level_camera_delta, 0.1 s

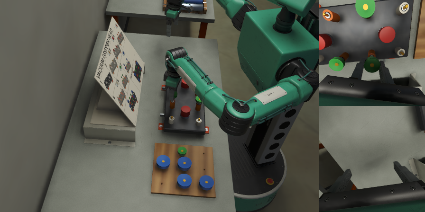R 120 981 1513, 0 100 0, -36 0 -93, 110. L 113 1030 1062, 1 100 -1, -33 -1 -94, 36. Base. Camera 1151, 4 72 69, 100 -5 0

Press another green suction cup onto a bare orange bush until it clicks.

R500500500500500500501 L501505500500500500492 B500500500
